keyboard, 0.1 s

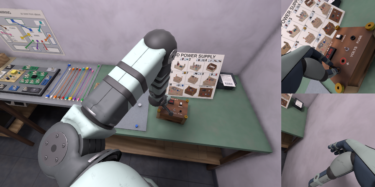R 520 215 -184, 0 100 0, 69 0 73, 81, tips 13 -10 103, 18 89 104, 3 90 105, -11 90 102. L 141 655 421, 3 100 2, -59 3 -81, 3, tips 14 -28 104, 13 -49 105, 6 -38 55, -8 -36 48. Base. Head 43 52. Camera 764, 0 79 62, 100 0 0

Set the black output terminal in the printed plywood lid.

L> f1 x2
